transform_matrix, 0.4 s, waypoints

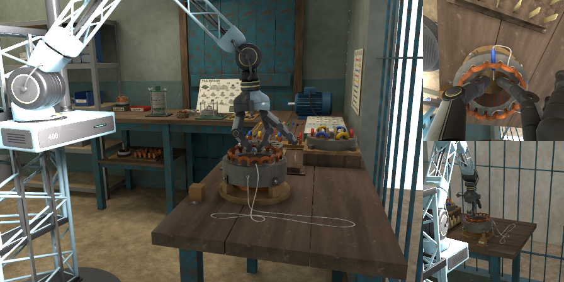R 726 257 142, 6 2 -100, 94 33 6, 12, tips 0 -19 176, 30 124 158, 0 17 178, -30 123 158. Base. Camera 1075 -780 406, -42 88 -22, 90 43 -3
matrix: -0.335 0.940 0.060 0.726 0.942 0.334 0.023 0.257 0.001 0.064 -0.998 0.142; gripper: 0.012; thumb: 0.000 -0.019 0.176; index: 0.030 0.124 0.158; middle: 0.000 0.017 0.178; ring: -0.030 0.123 0.158
base: 0.000 0.000 0.000

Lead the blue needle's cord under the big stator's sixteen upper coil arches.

matrix: -0.368 0.927 0.068 0.727 0.930 0.368 0.020 0.258 -0.007 0.071 -0.997 0.135; index: 0.030 0.125 0.157; ring: -0.030 0.125 0.157
base: 0.000 0.000 0.001
